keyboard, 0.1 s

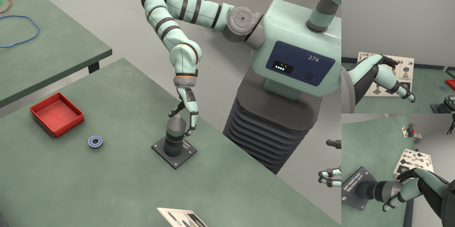R 81 660 537, -38 89 -24, 54 0 -84, 72, tips 13 -3 105, 20 80 105, 5 82 105. L 353 457 302, -74 55 39, 51 8 86, 81, tips 13 10 103, 18 -89 104, 3 -89 105. Base. Camera 806, 6 75 66, 100 -8 0

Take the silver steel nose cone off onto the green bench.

R> a2 f3 s1 x6 index 0 1 0
